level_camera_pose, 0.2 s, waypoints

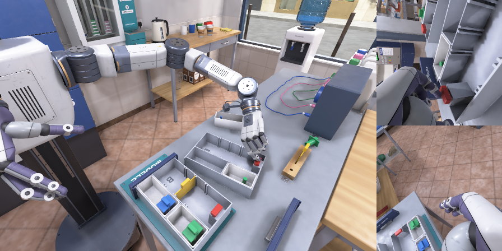R -218 252 223, 79 56 24, 3 36 -93, 96, tips 15 -12 123, 21 106 124, 4 106 125, -13 107 122, -28 104 102. L 242 463 430, 54 76 -36, 55 0 83, 24, tips 15 -19 125, 15 -74 125, 7 -43 74, -10 -40 66, -22 -39 59. Base. Camera 1424, 0 62 78, 100 1 0
R445563306579556524503536407096t500500500i500500500m500500500r500500500l500500500 L561616357554576464555500583024t500500500i500500500m500500500r500500500l500500500 B500500500

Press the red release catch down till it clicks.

R446563306 L561618358554577465555500583025m500500499l500500499
